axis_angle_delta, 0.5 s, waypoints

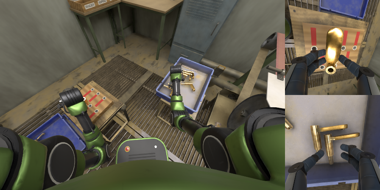R 641 -325 560, -9 -1 -100, -82 57 7, 40, tips 0 -29 146, 12 28 147, -12 28 147. L 432 404 706, 18 21 -96, 63 73 27, 28, tips 0 23 145, 12 -23 146, -12 -22 146. Base. Head -4 58. Camera 102 -4 1283, 53 -4 -85, -7 -100 0

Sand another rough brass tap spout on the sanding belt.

right position: 0.0 -0.1 -0.6; rotation: -0.74 -0.65 -0.16 0.3; gripper: 4.0; thumb: 0.0 0.0 0.0; index: 0.0 0.0 0.0; middle: 0.0 0.0 0.0
left position: -0.1 0.1 -0.6; rotation: 0.63 -0.15 0.76 0.3; gripper: 1.3; thumb: 0.0 -1.7 -0.6; index: 0.0 1.6 -0.5; middle: 0.0 1.6 -0.5
base: 0.0 0.0 0.0
head: -0.1 0.0
